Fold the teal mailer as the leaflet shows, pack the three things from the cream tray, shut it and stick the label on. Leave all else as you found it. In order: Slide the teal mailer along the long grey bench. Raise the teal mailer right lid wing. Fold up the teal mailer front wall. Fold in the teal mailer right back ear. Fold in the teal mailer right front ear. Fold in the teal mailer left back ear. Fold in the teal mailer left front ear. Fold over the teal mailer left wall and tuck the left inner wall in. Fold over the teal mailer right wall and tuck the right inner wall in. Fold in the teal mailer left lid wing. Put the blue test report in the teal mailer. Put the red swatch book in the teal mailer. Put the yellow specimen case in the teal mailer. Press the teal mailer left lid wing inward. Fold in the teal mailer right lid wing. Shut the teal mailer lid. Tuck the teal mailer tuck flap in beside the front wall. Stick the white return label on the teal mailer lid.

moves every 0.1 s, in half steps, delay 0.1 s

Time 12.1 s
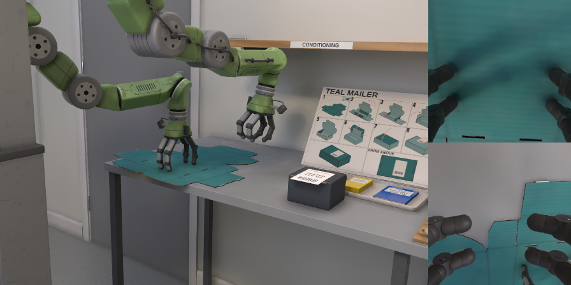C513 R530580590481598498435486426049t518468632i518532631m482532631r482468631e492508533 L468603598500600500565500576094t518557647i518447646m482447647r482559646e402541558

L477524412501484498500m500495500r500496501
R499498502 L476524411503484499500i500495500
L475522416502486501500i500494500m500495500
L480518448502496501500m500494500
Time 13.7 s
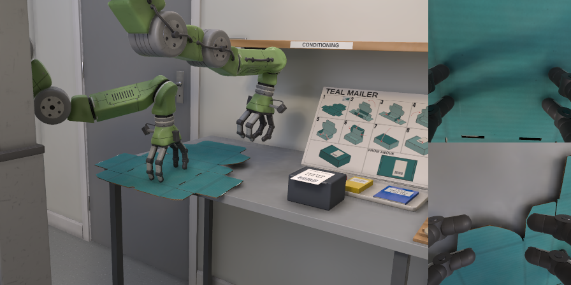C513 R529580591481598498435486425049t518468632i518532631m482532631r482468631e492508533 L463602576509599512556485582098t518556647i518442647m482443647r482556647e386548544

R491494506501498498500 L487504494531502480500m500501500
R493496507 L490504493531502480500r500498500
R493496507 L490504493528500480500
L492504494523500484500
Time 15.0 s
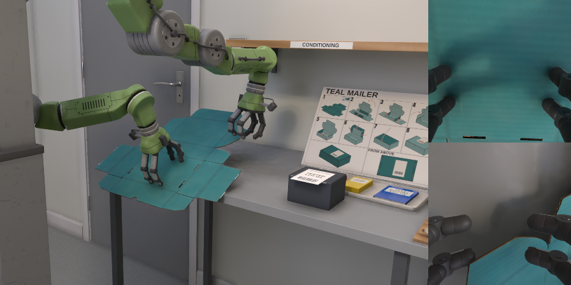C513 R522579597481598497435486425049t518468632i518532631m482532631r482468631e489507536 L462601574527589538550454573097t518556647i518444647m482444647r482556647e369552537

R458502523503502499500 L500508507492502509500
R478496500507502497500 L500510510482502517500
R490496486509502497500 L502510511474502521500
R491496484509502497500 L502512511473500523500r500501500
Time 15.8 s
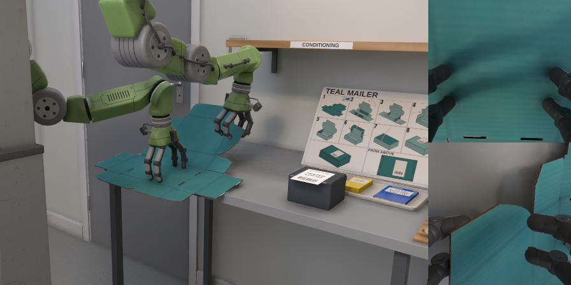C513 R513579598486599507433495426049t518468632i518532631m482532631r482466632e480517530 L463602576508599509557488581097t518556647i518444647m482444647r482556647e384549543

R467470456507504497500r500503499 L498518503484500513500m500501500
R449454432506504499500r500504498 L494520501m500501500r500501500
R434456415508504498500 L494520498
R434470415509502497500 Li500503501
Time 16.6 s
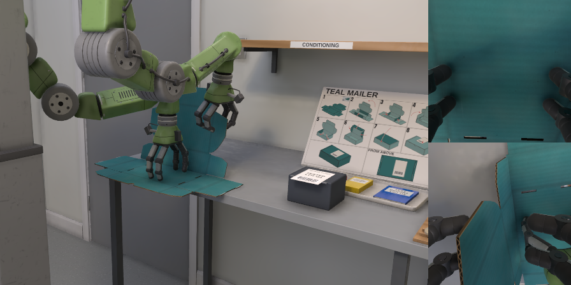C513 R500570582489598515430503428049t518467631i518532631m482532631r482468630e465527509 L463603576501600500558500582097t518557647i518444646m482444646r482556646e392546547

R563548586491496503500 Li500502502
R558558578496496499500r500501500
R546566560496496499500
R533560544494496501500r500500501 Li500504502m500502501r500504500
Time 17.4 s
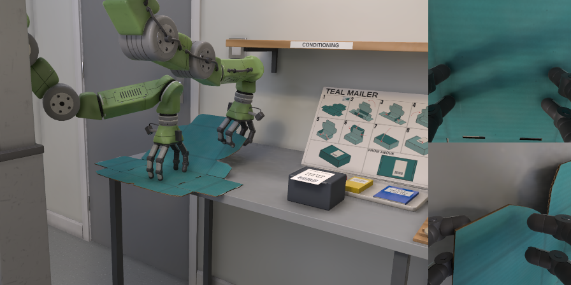C513 R515587602485599505433494426049t518467631i518532631m482532631r482469631e483515535 L463603576500600499558500582098t518556647i518443647m482444647r482555647e392546547

Rr500499500
hold
Lm500501500
hold
R502502501 Lr500505500
hold
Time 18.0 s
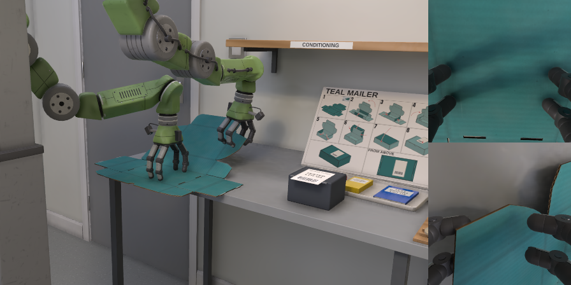C513 R516587602485599506433494426049t518467631i518532631m482532631r482467631e483515535 L463603576501600499558500582097t518556647i518443646m482444647r482556646e392546547

Li500505501
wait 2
L487492505t500494500i500507500m500506500r500495500
L476468515t500489500i500512500m500511500r500489500
L455462542t500489500i500512497m500512498
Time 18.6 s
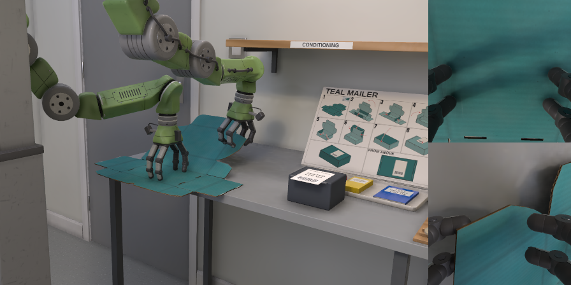C513 R516587602485599506433494426049t518467631i518532631m482532631r482467631e483515535 L462603576500600499558501582093t518555647i518446647m482446647r482557647e391546547

L430476564t500492499i500505500r500489496
L414488577502502501500t500495498i500505497m500505496r500495498
L412490580t500496497r500496497
L413494579t500499501i500515496m500513497r500487498
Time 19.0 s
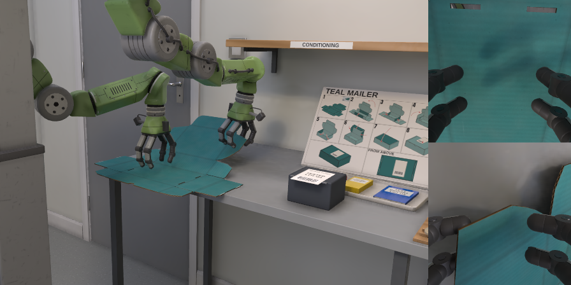C513 R516587602485599505433494426049t518467631i518532631m482532631r482467631e483515535 L450597588501600500558500581071t518543646i518456645m482458644r482542644e385547548

L412500576t500499498i500501499m500500499r500499499
L409504574m500498500
L409506571
L413512564
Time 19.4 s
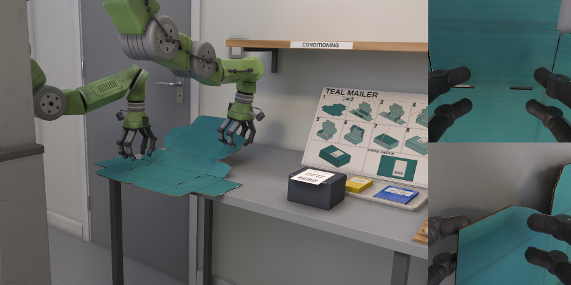C513 R516587603485599505433494426049t518467631i518532631m482532631r482467631e483515535 L432597604501600500558500581063t518541644i518462643m482462642r482538643e378547549

L425520558
L451532537i500499500
L477538516
L493538503
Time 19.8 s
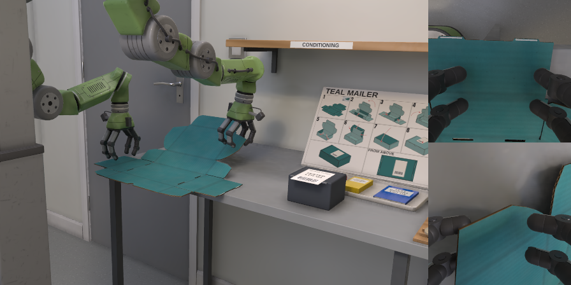C513 R516587603485599505433494426049t518467631i518532631m482532631r482467631e483515535 L417601616501600500558500581065t518541643i518460643m482459642r482541643e375547551

R496492492 L498528499500500500500
R481464475504502498500 L498528496
R463436455509504497500e457552435 Li500502501m500502501
R447428435508506498500e448556419 Lt500501500r500503501
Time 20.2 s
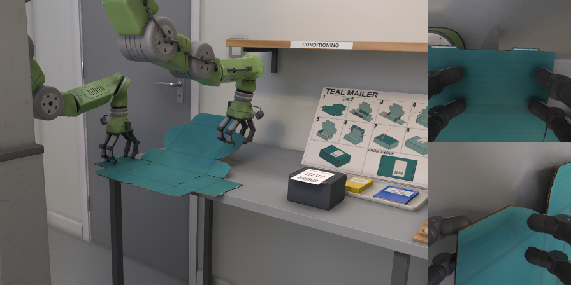C513 R515584600486599507433495426049t518467631i518532631m482532631r482467631e481517532 L417604617500600500559500581067t518540642i518457642m482457642r482539642e376547552

R441438424506504499500r500501499 Li500503502m500503502e496508492
R436456416507502497500e442536410 Lt500502501i500504502m500504502r500504501
R432474411508500496500r500502499e435532400 Lr500505502e496512492
R430488407505498496500 Li500504502m500504502
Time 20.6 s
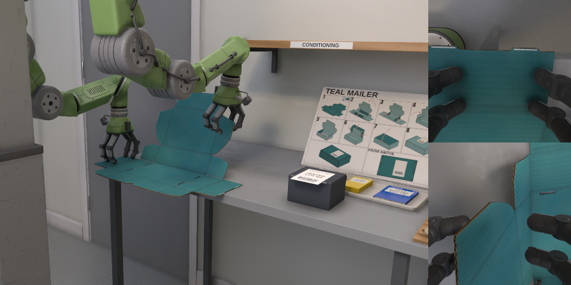C513 R503572585489598514431503428049t518467631i518532631m482532631r482467631e469528514 L417604617500600500559500581067t518540642i518457642m482457642r482539642e376547552

R428504406501494498500t500501501r500502500 Lt500502501i500505502m500505502r500506502
R433514409493488503500 L496528495500500500500
R437528411487484505500
R441546416484484506500t500501500 Lr500506501
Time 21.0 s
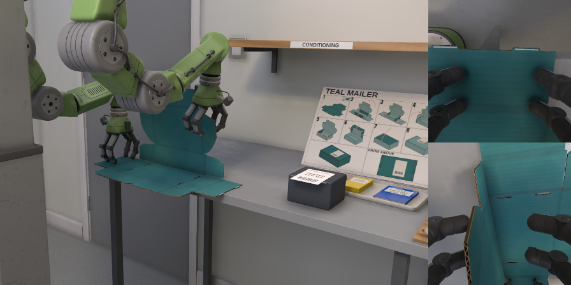C513 R490570566491598517433506426049t518467632i518532631m482532631r482468631e456533495 L417604617500600500559500581067t518541643i518458642m482458642r482540642e376548552

R445558424484486506500 Li500504502m500504502
R457558439486490507500
R471550461489496505500
R483532482493500503500
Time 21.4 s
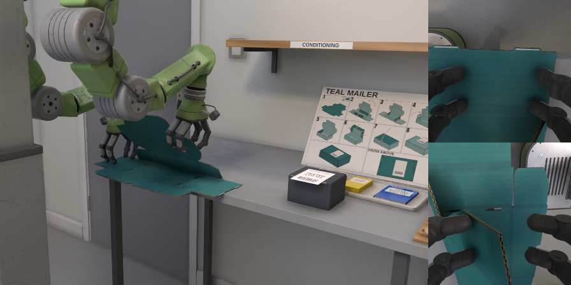C513 R478580550486599506441497419049t518468632i518532631m482532631r482468631e448534482 L417604616500600500559500581067t518542643i518459643m482459643r482541642e376548552

R493516496496500502500r500499500
R499506502t500501499
R501500506
R509484516501500498500 Lr500506501
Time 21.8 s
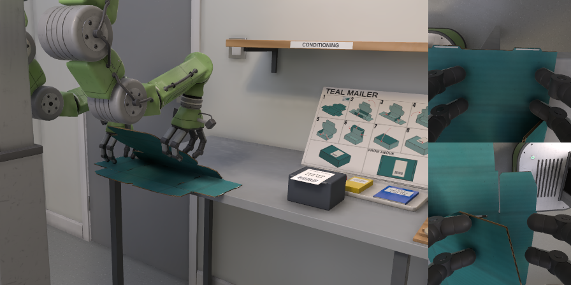C513 R476584546485599504441494419049t518468631i518532631m482532631r482468631e447535480 L417604616500600500559500581067t518542643i518459643m482459643r482541642e376548553

R520468531505500496500
R536452553509506497500 Lt500499500i500503501m500503501
R547444573511510495500
R553450582511512495500 Lr500506502
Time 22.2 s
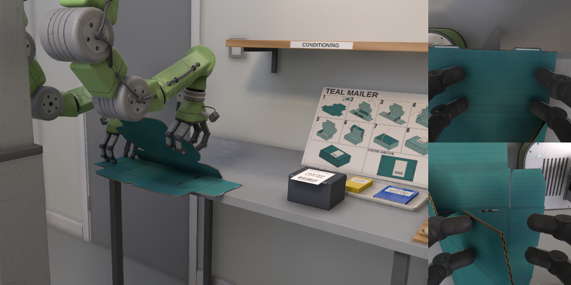C513 R480578552486599507440498420048t518468630i518532631m482532631r482468631e449534484 L417604616500600500559500581067t518542643i518459643m482459643r482541642e376548553

R552464581511514495500t500499500
R546480572509512497500t500499501
R538490562509510497500 Lt500499499r500507502
R535496555506506499500
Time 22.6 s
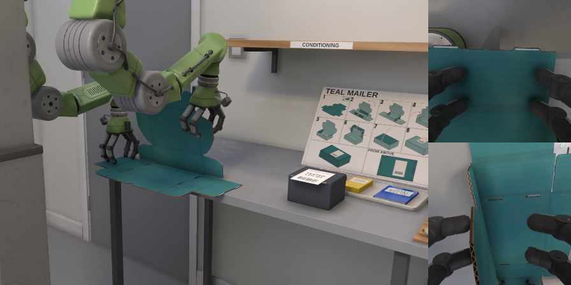C513 R490570567490598515433505426049t518468631i518532631m482532631r482468631e457532496 L417604617500600500559500581067t518541643i518459643m482459643r482540642e376548552

R536498553499504502500
R538502555495502504500
R540506556495502504500 Lt500501501r500508502
R538510555495500504500
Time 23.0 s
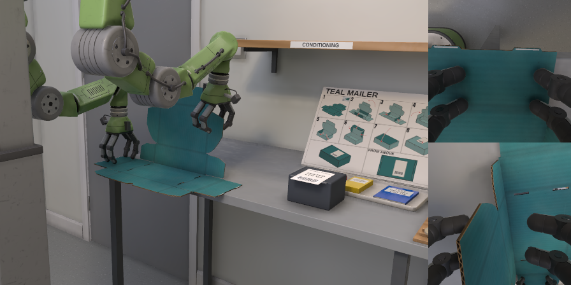C513 R498569578490598516431504428049t518467632i518532631m482532631r482468631e464530507 L417604616500600500559500581066t518540642i518459643m482459643r482540643e376548552

R536514553495500504500
R530516545495500504500 Li500504501m500504501r500508501
R523514535496500502500
R513508521
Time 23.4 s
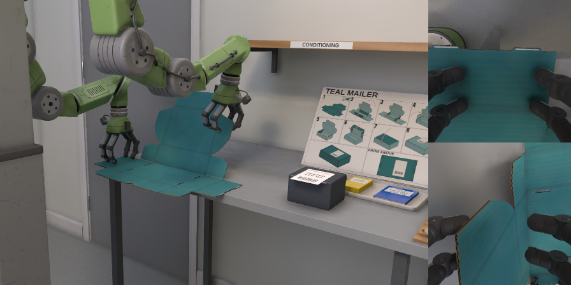C513 R505572588486598512431499428049t518467632i518532631m482532631r482468631e472525518 L417604616500600500559500581067t518541643i518459643m482459643r482540643e376548552

Lr500509502
hold
hold
R501502503
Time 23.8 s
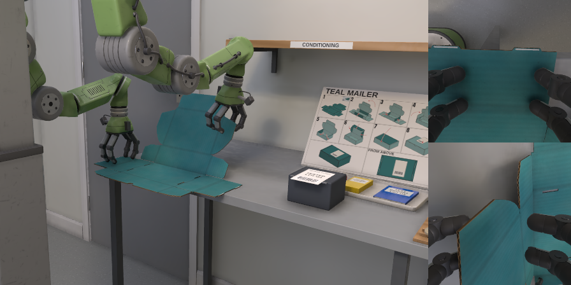C513 R506572590486598511431498428049t518467632i518532631m482532631r482467631e473524520 L417604616500600500559500581067t518541643i518459642m482459643r482540642e376548552

hold
R501506506 Lt500499499
Lr500510501
hold
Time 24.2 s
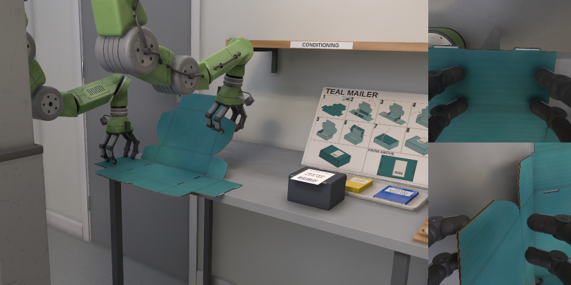C513 R506573590486598511431498428049t518467632i518532631m482532631r482467631e473524520 L417604616500600500559500581066t518541642i518459642m482459642r482540642e376548552

hold
L501502503500500500500t500501500
Lt500501501r500510502
Li500501501m500501501
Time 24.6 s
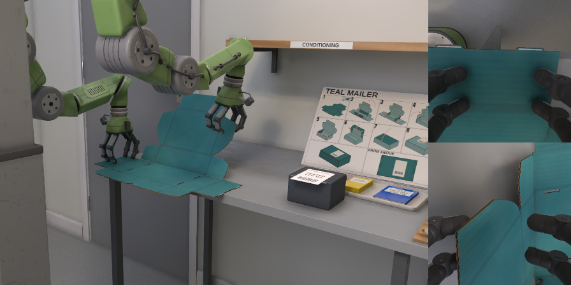C513 R507573590486598511431498428049t518467632i518532631m482532631r482467631e473524520 L417604617500600499559501581063t518541642i518461643m482461643r482546643e376548552

Li500498500m500498500r500502501
Lm500498499r500502501
L498498496i500498499m500497499r500500501
L498498499i500497499r500499500
